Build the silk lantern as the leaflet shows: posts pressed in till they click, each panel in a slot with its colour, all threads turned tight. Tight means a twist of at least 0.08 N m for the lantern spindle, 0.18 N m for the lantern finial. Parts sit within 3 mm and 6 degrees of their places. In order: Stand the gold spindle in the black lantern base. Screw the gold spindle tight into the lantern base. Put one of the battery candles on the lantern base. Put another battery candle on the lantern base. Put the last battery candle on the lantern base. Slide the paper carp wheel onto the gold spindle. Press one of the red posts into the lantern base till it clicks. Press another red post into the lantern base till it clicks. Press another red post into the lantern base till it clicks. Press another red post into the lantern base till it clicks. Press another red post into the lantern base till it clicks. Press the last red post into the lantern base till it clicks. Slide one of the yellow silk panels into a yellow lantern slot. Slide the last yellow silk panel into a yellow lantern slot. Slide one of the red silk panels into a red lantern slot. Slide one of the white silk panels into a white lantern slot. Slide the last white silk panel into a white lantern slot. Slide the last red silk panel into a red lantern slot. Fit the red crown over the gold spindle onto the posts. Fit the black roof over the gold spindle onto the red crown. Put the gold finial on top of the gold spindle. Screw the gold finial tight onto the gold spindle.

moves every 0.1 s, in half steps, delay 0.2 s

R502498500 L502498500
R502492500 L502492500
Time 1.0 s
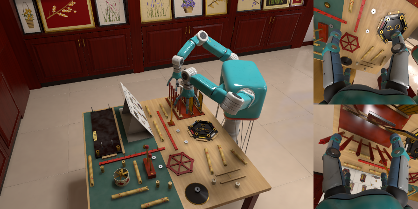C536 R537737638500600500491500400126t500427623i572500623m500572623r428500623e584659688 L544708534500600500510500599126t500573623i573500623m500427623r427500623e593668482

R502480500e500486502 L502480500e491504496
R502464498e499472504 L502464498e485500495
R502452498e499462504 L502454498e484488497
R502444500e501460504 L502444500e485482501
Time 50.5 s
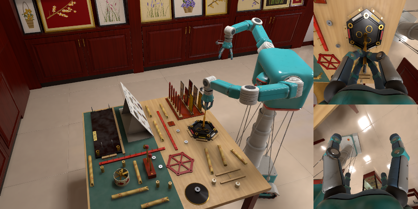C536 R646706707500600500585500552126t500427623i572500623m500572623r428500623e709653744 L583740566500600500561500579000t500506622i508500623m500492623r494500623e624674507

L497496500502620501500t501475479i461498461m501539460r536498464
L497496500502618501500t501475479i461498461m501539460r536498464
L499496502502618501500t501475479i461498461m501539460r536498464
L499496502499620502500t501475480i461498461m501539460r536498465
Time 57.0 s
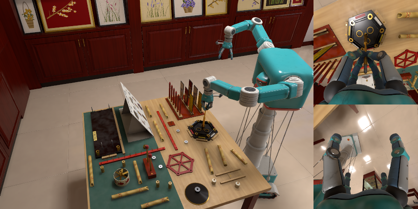C536 R646706707500600500585500552126t500427623i572500623m500572623r428500623e709652744 L583741566499600500572501431007t500509622i509500622m500488623r489500623e624675506

L510514503485454548500t500509501i509500501
L508518503489458549500t500503501i504500501
L506524502493464544500
L506538502497476532500
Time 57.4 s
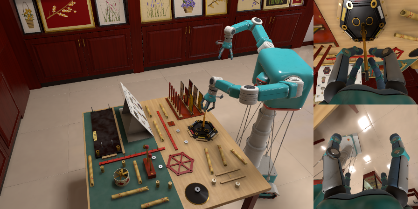C536 R646706707500600500585500552126t500427623i572500623m500572623r428500623e709652744 L583743566469594483587521455026t500520623i519500622m500481623r481500623e624674509

L504554501
L503560500499496504500
L500560500
L500548500500500500500
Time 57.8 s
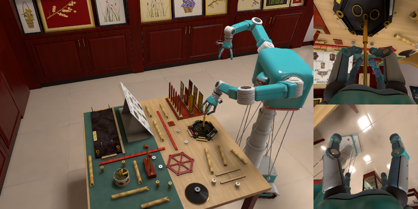C536 R646706707500600500585500552126t500427623i572500623m500572623r428500623e709652744 L583753566455586476587537467026t500520623i520500623m500480623r481500623e622681513

L503532500t500498500i499500500m500502500r502500500
L503516500t500495500i495500500m500505500r506500500
Lt500495500
Lt500495500i495500500m500505500r506500500
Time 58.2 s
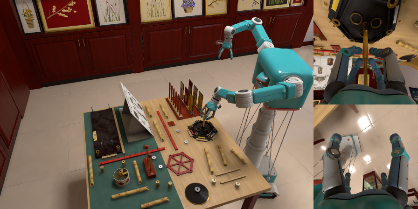C536 R646706707500600500585500552126t500427623i572500623m500572623r428500623e709652744 L583763566455586475587537468024t500518623i519500623m500481623r481500624e622686515

Lt500495500i495500500m500505500r506500500
Lt500495500i495500500m500505500r506500500
Li497500500m500501500r502500499
Lt500493496i489500494m500512494r512500493
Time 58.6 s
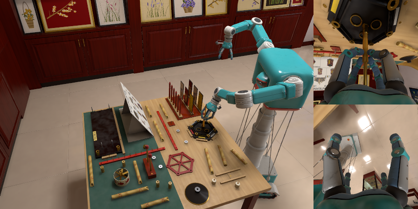C536 R646706707500600500585500552126t500427623i572500623m500572623r428500623e709652744 L583763567455586475587537468014t500512623i514500624m500485624r487500624e622686515

Lt500485490i477500485m500524484r524500483
Lt500478483i468500474m500533473r533500472
Lr533500473
hold
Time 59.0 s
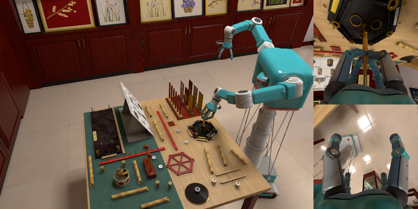C536 R646706707500600500585500552126t500427623i572500623m500572623r428500623e709652744 L583763567455586476587537468009t500510622i512500623m500487623r489500623e622686515

Lt500480486m500532475r532500474
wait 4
L500492500
hold
hold
L500492500499514502500
L501492498499528502500
L501492498499532502500
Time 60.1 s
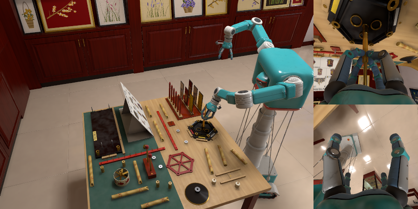C536 R646706707500600500585500552126t500427623i572500623m500572623r428500623e709652744 L583763566454586477586536465009t500510622i512500623m500488623r490500623e622686514

L501494498499532502500
L501494498499532502500
L503494500500528500500
L503492500500518500500
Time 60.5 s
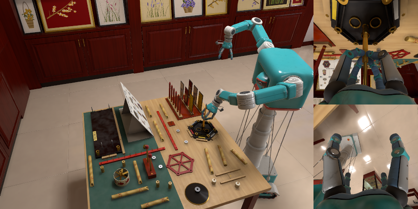C536 R646706707500600500585500552126t500427623i572500623m500572623r428500623e709652744 L583763566450586489575537446008t500509622i512500623m500488623r490500623e624684509

hold
L502494501t500481487i468499474m500532474r532499474
hold
Lt500486491i475499482m500526482r526499482
Lt500495497i490500495m500510495r510500495
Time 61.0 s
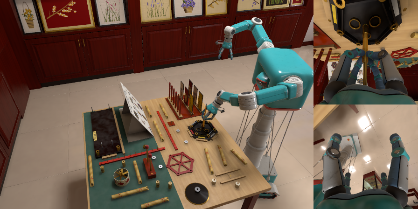C536 R646706707500600500585500552126t500427623i572500623m500572623r428500623e709652744 L583763566450586493572537441008t500509621i512500623m500488623r490500623e624683507

Lt500501500i501500500m500499500r499500500
Lt500502500i502500500m500498500r498500500
Lt500503500i503500500m500497500r497500500
Lt500503499i504500499m500496499r497500499
Lt500506500i505500500m500495500r493500499
Lt500506501r494500500
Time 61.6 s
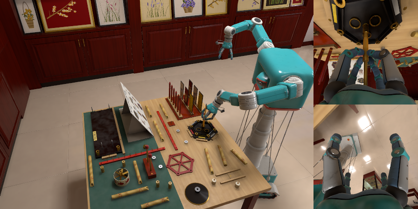C536 R646706707500600500585500552126t500427623i572500623m500572623r428500623e709652744 L583763566449586493571537440015t500514622i515500623m500485623r486500624e624683507

Lt500504501
hold
hold
hold
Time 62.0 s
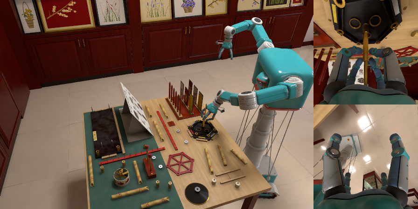C536 R646706707500600500585500552126t500427623i572500623m500572623r428500623e709652744 L583763566449586493571537440025t500519623i519500623m500481623r480500623e624683507

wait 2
L501494498
L501482498
L500466500
L502446501
L502428501
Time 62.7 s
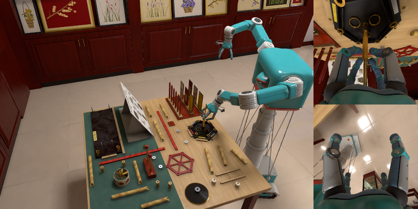C536 R646706707500600500585500552126t500427623i572500623m500572623r428500623e709652744 L583760566449586493571537440025t500519623i519500623m500481623r480500623e624681506

L500416500501500496500
L500408500502500484500
L494392498504498464500e511456485
L493382493508496444500t500505500i505500500m500495500r496500500
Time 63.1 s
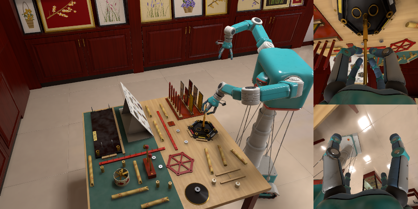C536 R646706707500600500585500552126t500427623i572500623m500572623r428500623e709652744 L583743566454588493573533440025t500519623i519500623m500480623r480500623e626670504

L493394473513486438500t500509500i509500500m500491500r492500500
L495420449513472448500r492500500
L498476420508456471500
L500526397501444496500
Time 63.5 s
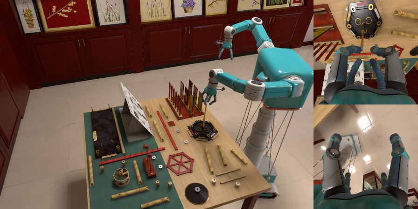C536 R646706708500600500585500552126t500427623i572500623m500572623r428500623e709652744 L582722560493600498587505450039t500527623i526500623m500474623r474500623e628663501

L503552386496438505500
L502554388497438508500
L501554390497438510500
L501552390497438510500
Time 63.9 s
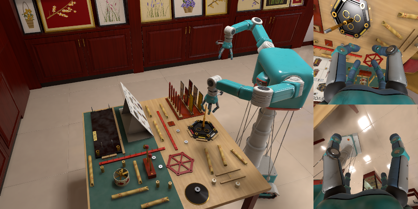C536 R646706707500600500585500552126t500427623i572500623m500572623r428500623e709652744 L582730537495600496600505492043t500528623i528500623m500472623r472500623e635666487

L502552388497438510500
L500552387499438512500
L499552388501438513500e538514461
L501552390501440513500e532510469
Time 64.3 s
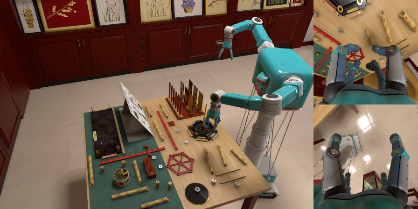C536 R646706707500600500585500552126t500427623i572500623m500572623r428500623e709652744 L581742512490599490591513538043t500528623i528500623m500472623r472500623e644670476

L501552390501440516500
L499552388501440516500
L499552388503440517500
L499552388504440518500
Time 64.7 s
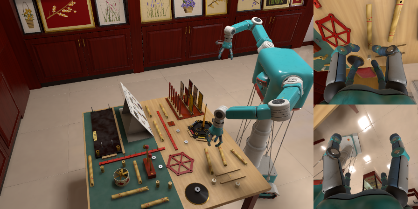C536 R646706707500600500585500552126t500427623i572500623m500572623r428500623e709652744 L581755488485598486563520575043t500528623i528500623m500472623r472500623e651673470

L499552388504440518500
L500552391506442516500
L499552403506448516500
L500552418504456515500
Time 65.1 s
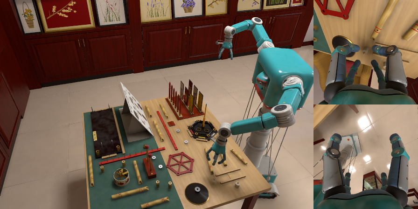C536 R646706707500600500585500552126t500427623i572500623m500572623r428500623e709652744 L580767464481596482521522595043t500528623i528500623m500472623r472500623e655680467

L502542452501474508500
L501528486
L500512500
hold
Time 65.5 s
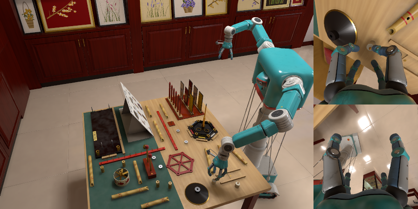C536 R646706707500600500585500552126t500427623i572500623m500572623r428500623e709652744 L580776452479595479499521598043t500528623i528500623m500472623r472500623e654687468

hold
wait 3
L500498500
L500500500
hold
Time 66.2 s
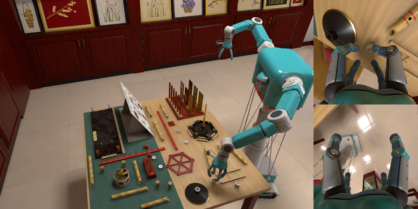C536 R646706707500600500585500552126t500427623i572500623m500572623r428500623e709652744 L580777452479595479499521598043t500528623i528500623m500472623r472500623e653687468

hold
hold
L502514501
L502532504
L502540504
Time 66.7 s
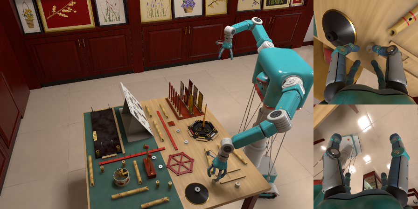C536 R646706707500600500585500552126t500427623i572500623m500572623r428500623e709652744 L580778452478595479499521598043t500528623i528500623m500472623r472500623e653688468

L500540500
L501530498
L503518500
hold
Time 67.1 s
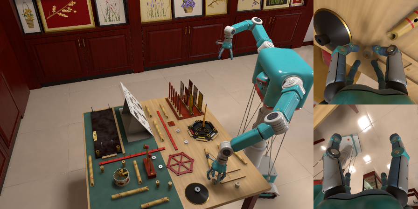C536 R646706707500600500585500552126t500427623i572500623m500572623r428500623e709652744 L580786453479595479499521598043t500528623i528500623m500472623r472500623e651693470

hold
Lt500497500i496500500m500505500r505500500
Lt500496500i495500500
Lt500496500m500506500r505500500
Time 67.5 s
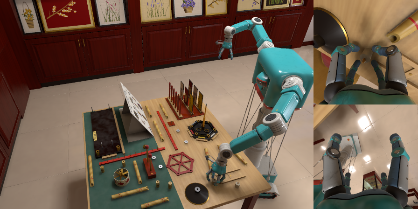C536 R646706707500600500585500552126t500427623i572500623m500572623r428500623e709652744 L580788453479595479499521598043t500528623i528500623m500472623r472500623e651695471

L500498500t500496500i495500500m500506500r506500500
Lt500496500i495500500m500506500r505500500
Lt500496501i495500500m500506500r506500500
Lt500496501i495500500m500506500r506500500
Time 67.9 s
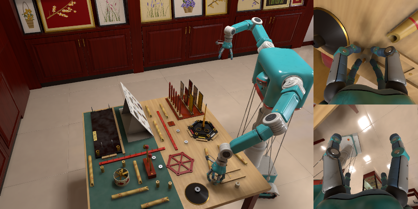C536 R646706707500600500585500552126t500427623i572500623m500572623r428500623e709652744 L580788453479595479499521598033t500524623i523500623m500478623r477500623e651695471

Lt500495500i495500500m500506500r506500500
Lt500494500i495500500m500506500r504500500
Lt500496498i495500498m500506497r505500497
Lt500493496i489500494m500512493r512500494
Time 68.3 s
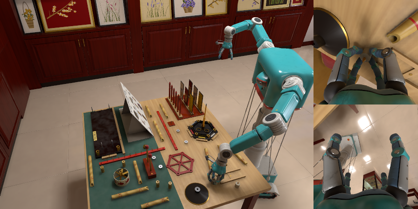C536 R646706707500600500585500552126t500427623i572500623m500572623r428500623e709652744 L580788453479595479499521598022t500519624i519500624m500483624r483500624e651695471

Lt500489493i483500490m500518489r518500490
Lt500488494
Li485500492m500516491
Lt500491496i488500494m500514493r515500493
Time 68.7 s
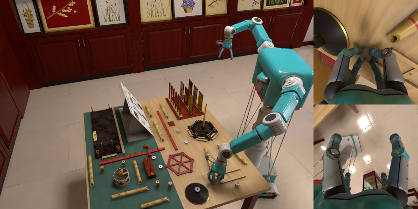C536 R646706707500600500585500552126t500427623i572500623m500572623r428500623e709652744 L580788453479595479499521598019t500518623i517500622m500485623r484500623e651695471

Lt500492497i490500496m500511495r512500494
hold
L503494500
L503482500t500492496i489500495
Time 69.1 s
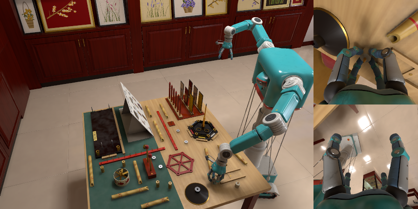C536 R646706707500600500585500552126t500427623i572500623m500572623r428500623e709652744 L580788453479595479499521598020t500518623i517500623m500485623r484500623e651695471

L500464500
L500440503
L503426510500504500500m500512494r513500494
L509440546502520497500e516446484
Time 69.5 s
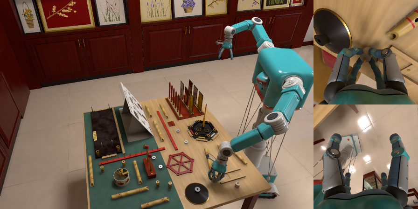C536 R646706707500600500585500552126t500427623i572500623m500572623r428500623e709652744 L580781453479595479499521598020t500518623i517500623m500485623r484500623e653690469

L514466589503538492500t500491496i488500494m500513493r513500493
L517484613503546492500r514500493
L518490619503550492500i487500494m500514493r515500493
L518492619505550494500t500490495i486500493m500515492r515500492
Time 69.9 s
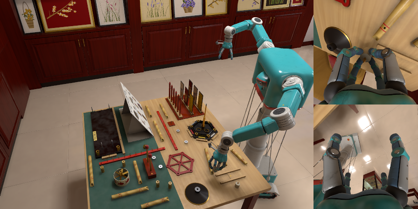C536 R646706707500600500585500552126t500427623i572500623m500572623r428500623e709652744 L582773466478596484519520596020t500518623i517500623m500485623r484500623e655682467

L517492621504550495500
L517492621504552498500
L518492619504552498500
L518492619503552500500e473500520
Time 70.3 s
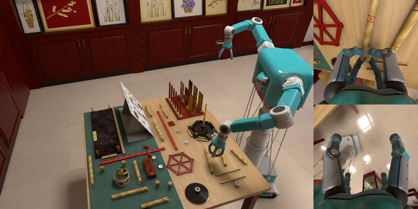C536 R646706707500600500585500552126t500427623i572500623m500572623r428500623e709652744 L586771493477597495554517583019t500518623i517500622m500485623r484500623e654680467

L517492621503550502500e470504525
L517492621503550502500e468508527
L518492619503550502500e465508531
L519492617504552505500e464510536
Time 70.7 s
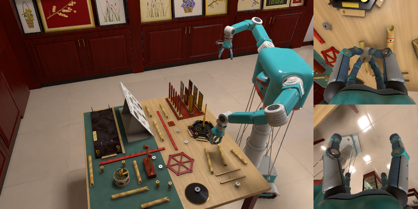C536 R646706707500600500585500552126t500427623i572500623m500572623r428500623e709651744 L589770522477597507584516552019t500518623i517500622m500485623r484500623e646681473

Re500500500 L516492618504550508500e461512541
L513502613504546508500
L506512601503540507500
L491524570501524506500
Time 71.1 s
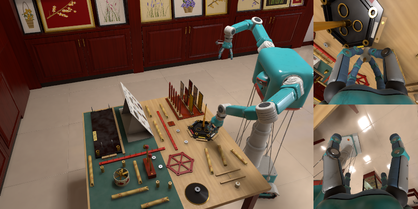C536 R646706707500600500585500552126t500427623i572500623m500572623r428500623e709652744 L593770548477596518596519519019t500518623i517500622m500485623r484500623e638684482

L485538541500510503500
L485536521
L490524510
L495510504
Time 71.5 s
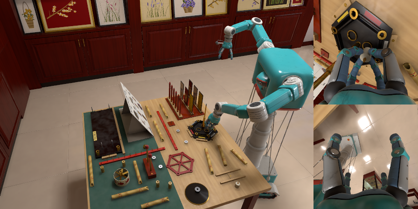C536 R646706707500600500585500552126t500427623i572500623m500572623r428500623e709652744 L591776559477595521597522508019t500518623i517500622m500485623r484500623e633691491

hold
hold
hold
hold
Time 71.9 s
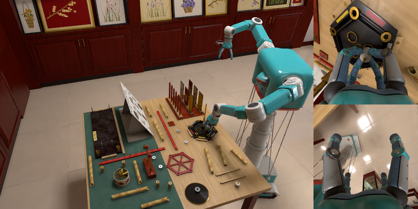C536 R646706707500600500585500552126t500427623i572500623m500572623r428500623e709652744 L590778560477595521597522508019t500518623i517500622m500485623r484500623e632692492

L494506501493500493500
L490514503486500485500
L493516503
L498516499495500496500
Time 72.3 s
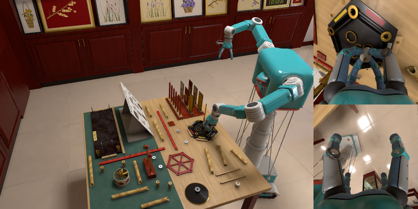C536 R646706707500600500585500552126t500427623i572500623m500572623r428500623e709652744 L589780560482597517598517507019t500518623i517500622m500485623r484500623e630692496

L502516497
L502512501
L502506501
L500500500
